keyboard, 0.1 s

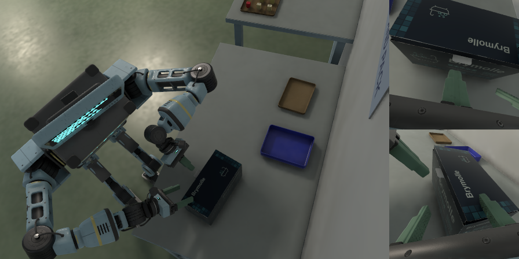R -218 1202 394, 77 42 47, 63 -40 -67, 85. L -189 1202 502, 53 77 -36, -56 0 -83, 0. Base. Camera 2136, -12 86 49, 99 14 0

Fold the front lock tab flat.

R> x1 L> a2 s1 k2 l2
